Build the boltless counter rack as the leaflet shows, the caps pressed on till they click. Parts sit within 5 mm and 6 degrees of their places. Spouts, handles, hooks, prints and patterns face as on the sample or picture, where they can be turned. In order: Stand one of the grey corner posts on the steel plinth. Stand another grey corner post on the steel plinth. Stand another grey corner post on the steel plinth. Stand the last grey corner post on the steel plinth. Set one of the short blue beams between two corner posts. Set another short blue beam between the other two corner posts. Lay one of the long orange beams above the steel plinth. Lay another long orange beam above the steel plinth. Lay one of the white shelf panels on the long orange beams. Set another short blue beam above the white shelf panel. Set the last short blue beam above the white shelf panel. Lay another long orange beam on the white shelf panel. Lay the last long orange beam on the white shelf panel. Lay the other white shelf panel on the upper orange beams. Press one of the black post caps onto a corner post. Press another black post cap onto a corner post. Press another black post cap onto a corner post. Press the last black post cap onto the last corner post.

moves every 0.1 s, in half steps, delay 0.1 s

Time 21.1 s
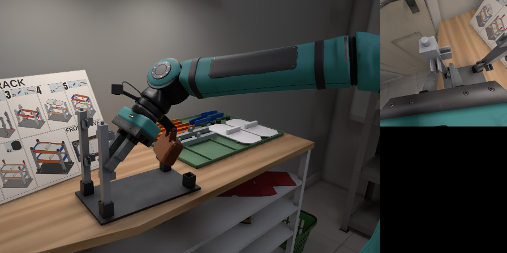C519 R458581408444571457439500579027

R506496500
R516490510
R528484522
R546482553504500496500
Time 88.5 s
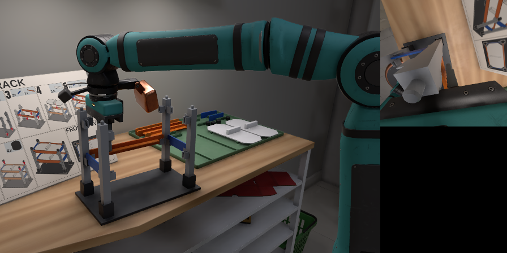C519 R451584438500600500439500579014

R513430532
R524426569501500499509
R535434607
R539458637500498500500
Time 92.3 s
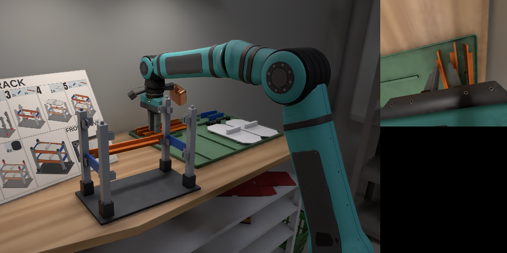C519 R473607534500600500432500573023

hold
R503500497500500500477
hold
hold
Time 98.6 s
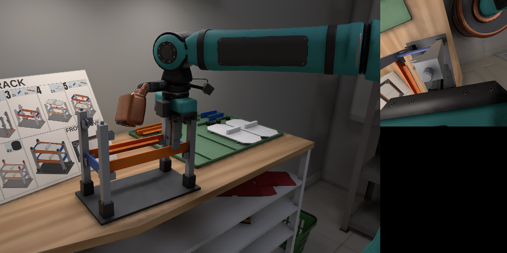C519 R494582435500600500561500421003

R503518500
R501516499
hold
hold
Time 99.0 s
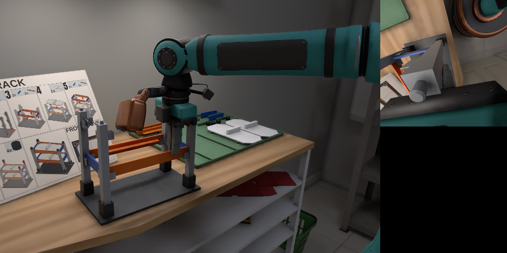C519 R494584435500600500561500421003

hold
R503500500500500500511
hold
hold
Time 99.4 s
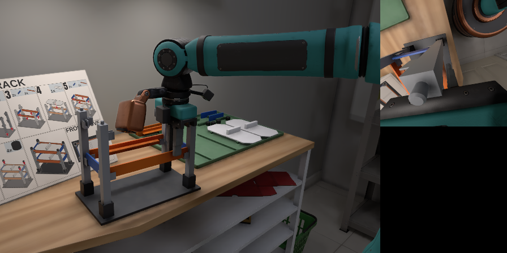C519 R494585435500600500561500421014

R501498499
R501496499
R501482499
R501460501
R497430503
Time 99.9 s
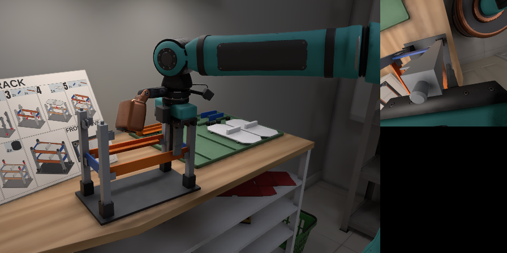C519 R494583435500600500561500421014

R493402507500500500514
R489378520
R489366537
R496376564
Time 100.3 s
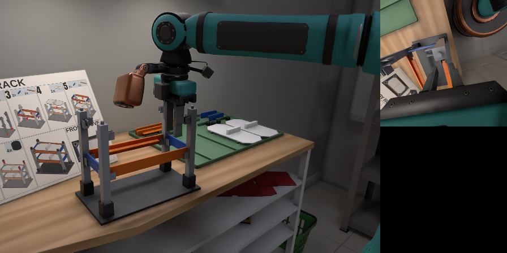C519 R493566438500600500561500421028

R509400588
R529436616
R546470636
R560500647
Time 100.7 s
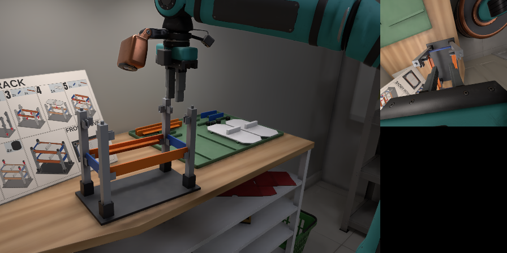C519 R495553454500600500561500421028

R569524650
R574542647
R579552645503498500500
R581560640503496500500
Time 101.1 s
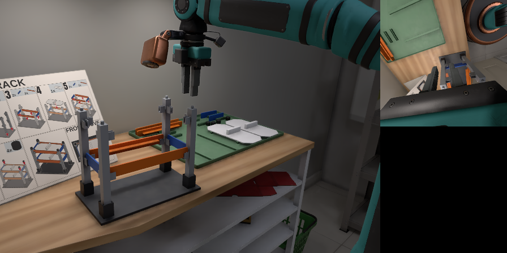C519 R506558478499600499561500421028

R581566637501494499500
R581572634501494499500
R583574632501494499500
R584578631501494499500
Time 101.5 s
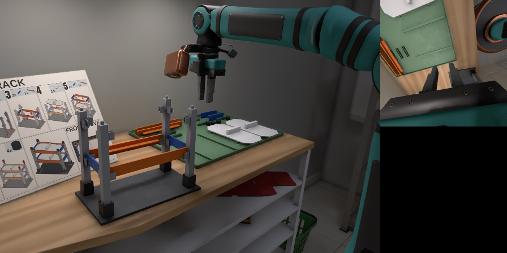C519 R518569500499600499564500423028

R584580628501494499500
R583582627501494499500
R583582627501494499500
R584584625501494499500
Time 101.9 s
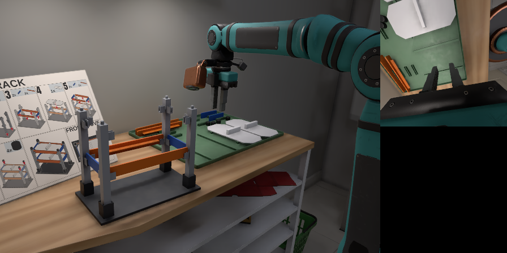C519 R531581520499600499566500425028

R584584623
R578582614501496499500
R568576601
R551566579
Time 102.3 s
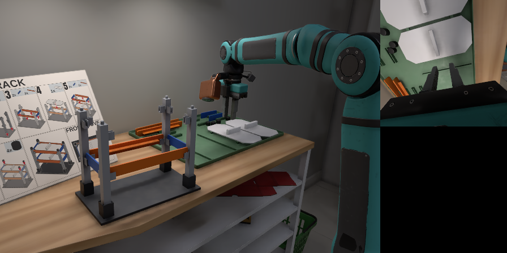C519 R543595539500600499568500427028

R536552555
R521536530
R511520514
hold
